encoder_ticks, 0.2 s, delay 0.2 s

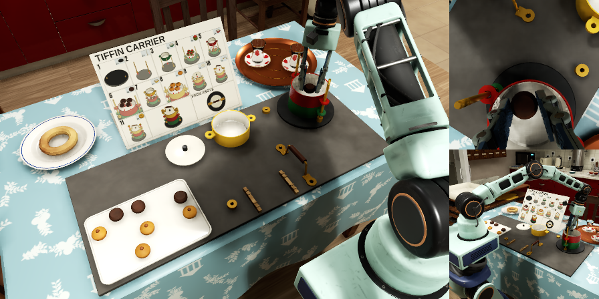R joints 18 65 -21 53 23 78 8, 583 -253 142, -15 16 -98, 71 71 1, 36. Torso joints 392. Base. Camera -45 368 829, 58 -29 -76, -47 -88 -2
2248,2786,1812,2650,2310,2932,2143,36,392,0,0,2048

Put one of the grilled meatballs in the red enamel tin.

2249,2815,1821,2661,2315,2891,2140,33,392,0,0,2048
